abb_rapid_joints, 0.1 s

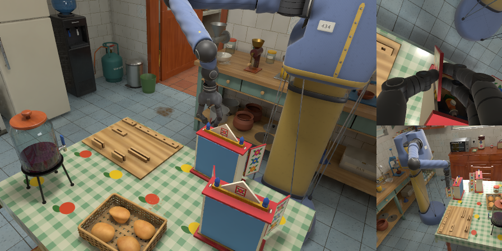R joints 87 72 -113 126 -67 -10 33, 498 -405 205, -4 9 -99, -31 95 10, 0, tips 0 -11 174, 15 11 177, -15 11 177. Torso joints 894. Base. Camera 1488 9 880, -74 -40 -55, -50 86 6
MoveAbsJ [87.4,71.6,-112.9,126.1,-66.9,-10.4,33.3], vmax, fine, tool0;
g_MoveTo 0.1;
Set_thumb [0.0,-11.2,174.0];
Set_index [15.2,11.2,176.8];
Set_middle [-15.2,11.4,176.7];
Set_torso [894.0];
Set_base [0.0,0.0,0.0];

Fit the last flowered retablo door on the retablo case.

MoveAbsJ [86.8,71.6,-112.9,125.9,-66.4,-10.9,32.9], vmax, fine, tool0;
g_MoveTo 0.0;
Set_thumb [0.0,5.3,165.5];
Set_index [15.2,-3.3,170.5];
Set_middle [-15.2,-2.8,170.5];
Set_base [-0.1,0.0,0.0];
